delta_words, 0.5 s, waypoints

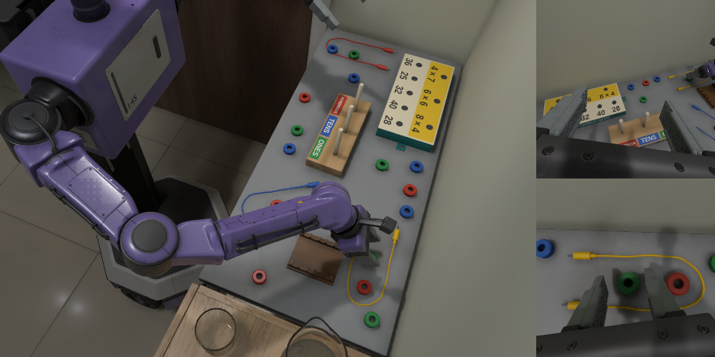R 241 922 391, 55 83 -9, -15 0 -99, 48. L 184 639 842, 68 48 -55, -69 18 -70, 94. Camera 974, 1 85 53, 100 -1 0

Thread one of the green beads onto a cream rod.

R right 7 down 31 near 2 tipaway 0 L right 0
